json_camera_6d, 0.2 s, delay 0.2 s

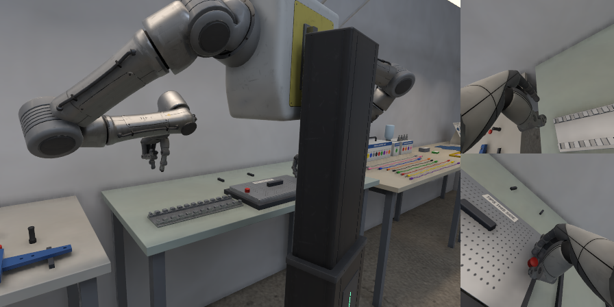R 345 106 1366, -1 98 18, -65 -15 74, 28, tips 15 28 134, 26 72 136, 7 73 136, -11 44 71. L -249 43 966, -1 98 18, 78 13 -62, 20, tips 15 -26 134, 17 -76 136, 7 -47 80, -11 -43 71. Base. Camera 1261, 2 -98 -18
{"right": {"position": [0.345, 0.106, 1.366], "rotation": [-0.759, 0.113, -0.641, -0.651, -0.146, 0.745], "gripper": 0.028, "thumb": [0.015, 0.028, 0.134], "index": [0.026, 0.072, 0.136], "middle": [0.007, 0.073, 0.136], "ring": [-0.011, 0.044, 0.071]}, "left": {"position": [-0.249, 0.043, 0.966], "rotation": [0.631, -0.133, 0.764, 0.776, 0.125, -0.619], "gripper": 0.020, "thumb": [0.015, -0.026, 0.134], "index": [0.017, -0.076, 0.136], "middle": [0.007, -0.047, 0.080], "ring": [-0.011, -0.043, 0.071]}, "base": [0.000, 0.000, 0.000]}

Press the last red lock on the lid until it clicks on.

{"right": {"position": [0.351, 0.048, 1.362], "rotation": [-0.759, 0.113, -0.642, -0.651, -0.146, 0.745], "gripper": 0.034, "thumb": [0.015, 0.025, 0.134], "index": [0.026, 0.076, 0.136], "middle": [0.007, 0.076, 0.136], "ring": [-0.011, 0.044, 0.070]}, "left": {"position": [-0.249, 0.043, 0.966], "rotation": [0.631, -0.133, 0.764, 0.776, 0.125, -0.619], "gripper": 0.019, "thumb": [0.014, -0.025, 0.134], "index": [0.017, -0.076, 0.135], "middle": [0.007, -0.047, 0.080], "ring": [-0.011, -0.043, 0.070]}, "base": [0.000, 0.000, 0.000]}
